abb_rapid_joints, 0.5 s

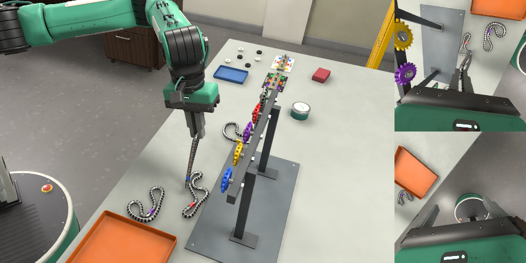R joints 104 2 -87 68 -78 98 -113, 625 84 223, 0 0 -100, 0 -100 0, 110. L joints 115 69 -106 87 89 -92 -36, 610 549 191, 15 12 -98, -78 -59 -20, 8. Torso joints 516. Camera 1124 217 704, -64 42 -64, 51 86 5
T_ROB_R: MoveAbsJ [104.3,2.4,-87.3,67.8,-78.0,98.3,-113.3], vmax, fine, tool0;
T_ROB_R: g_MoveTo 110.0;
T_ROB_L: MoveAbsJ [115.3,68.8,-105.6,87.5,89.1,-92.1,-35.6], vmax, fine, tool0;
T_ROB_L: g_MoveTo 8.0;
Set_torso [516.5];

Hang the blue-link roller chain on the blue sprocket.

T_ROB_R: MoveAbsJ [104.4,2.4,-87.2,67.8,-78.0,98.4,-113.3], vmax, fine, tool0;
T_ROB_L: MoveAbsJ [115.5,50.7,-104.9,71.3,88.1,-90.1,-34.5], vmax, fine, tool0;
T_ROB_L: g_MoveTo 0.0;
